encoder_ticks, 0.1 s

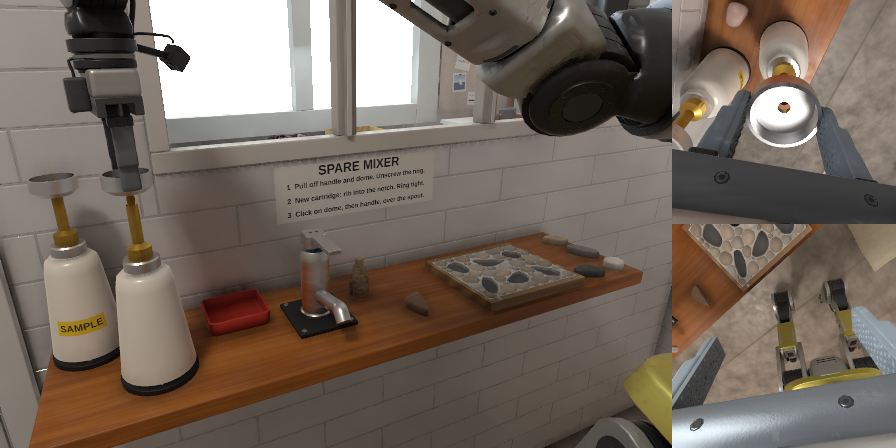R joints 117 3 -82 88 -63 99 -90, 335 67 377, 0 0 -100, 0 -100 0, 110. L joints 35 129 -66 76 -53 78 75, 127 692 284, 0 0 -100, -82 -57 0, 56. Torso joints 401. Base. Camera -394 412 406, 94 5 -34, 5 -100 -2
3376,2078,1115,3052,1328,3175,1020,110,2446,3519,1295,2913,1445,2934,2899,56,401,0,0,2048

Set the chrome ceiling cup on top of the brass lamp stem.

3376,2078,1115,3052,1328,3175,1020,110,2447,3516,1290,2916,1444,2927,2900,46,401,0,0,2048
